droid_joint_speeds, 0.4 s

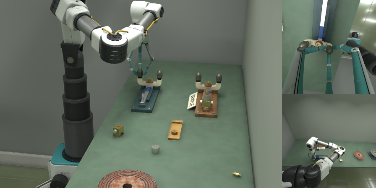R joints 66 52 -67 128 -101 102 97, 346 -147 95, 0 0 -100, -90 43 0, 27, tips 0 -20 199, 17 10 199, -17 10 199. Torso joints 374. Base. Camera 481 -2004 795, -6 91 -40, 100 7 -1

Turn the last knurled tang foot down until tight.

[0.11, 0.01, -0.13, 0.00, 0.03, -0.06, -2.07, 0.82, 0.000, -0.002, 0.001, 0.002, 0.002, 0.001, -0.004, 0.002, 0.001, 0.001, 0.000, 0.000, 0.000]
